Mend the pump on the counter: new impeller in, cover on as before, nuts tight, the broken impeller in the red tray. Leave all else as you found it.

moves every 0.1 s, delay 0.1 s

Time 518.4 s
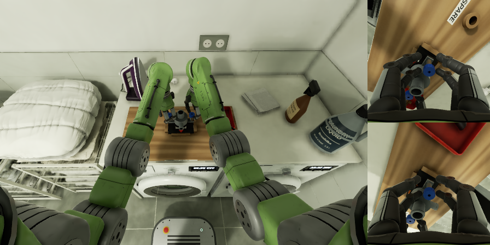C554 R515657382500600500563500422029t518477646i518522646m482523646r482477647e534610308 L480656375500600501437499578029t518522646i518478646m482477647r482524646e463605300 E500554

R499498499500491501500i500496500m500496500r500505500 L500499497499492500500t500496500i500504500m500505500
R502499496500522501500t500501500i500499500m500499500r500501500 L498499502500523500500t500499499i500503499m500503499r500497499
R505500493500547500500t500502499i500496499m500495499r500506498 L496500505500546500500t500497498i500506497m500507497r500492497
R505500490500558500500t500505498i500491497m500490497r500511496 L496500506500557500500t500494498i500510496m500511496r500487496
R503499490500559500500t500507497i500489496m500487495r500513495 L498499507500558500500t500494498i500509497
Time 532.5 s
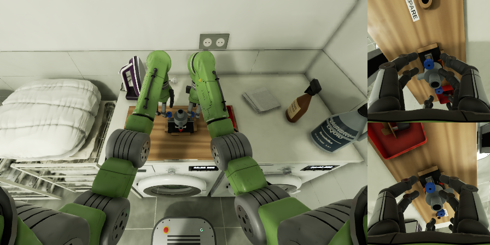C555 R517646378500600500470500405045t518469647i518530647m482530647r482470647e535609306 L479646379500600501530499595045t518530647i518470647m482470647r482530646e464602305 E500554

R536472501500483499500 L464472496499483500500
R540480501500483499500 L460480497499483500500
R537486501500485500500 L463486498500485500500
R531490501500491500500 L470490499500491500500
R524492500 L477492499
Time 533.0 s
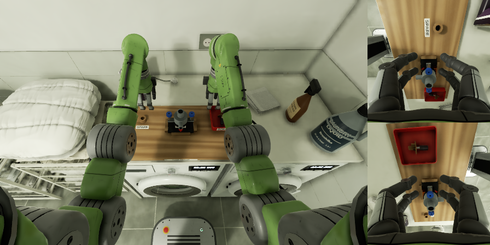C554 R535634379500600500499500400046t518469647i518531647m482531647r482469647e543598306 L460634378500600500501500600045t518531647i518469647m482469647r482530646e456593304 E500554

R513495499 L487494499
hold
hold
R500499498
R500499498500499500500
hold
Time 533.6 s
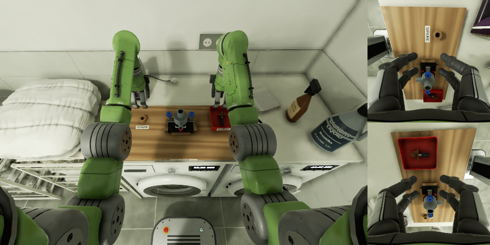C554 R540633379500600500500500400046t518469647i518531647m482531647r482469647e546596306 L456632379500600500500500600045t518531647i518469647m482469647r482530646e453591304 E500554

R500500499500500500500
hold
hold
hold
hold
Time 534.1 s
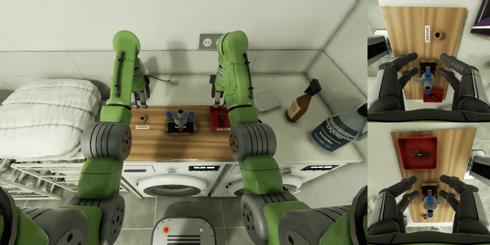C554 R540633379500600500500500400046t518469647i518531647m482531647r482469647e546596306 L456632379500600500500500600045t518531647i518469647m482469647r482530646e453591304 E500554

hold
hold
hold
hold
hold
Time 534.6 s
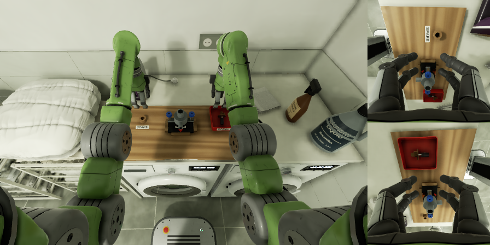C554 R540633379500600500500500400046t518469647i518531647m482531647r482469647e546596306 L456632379500600500500500600045t518531647i518469647m482469647r482530646e453592304 E500554

done
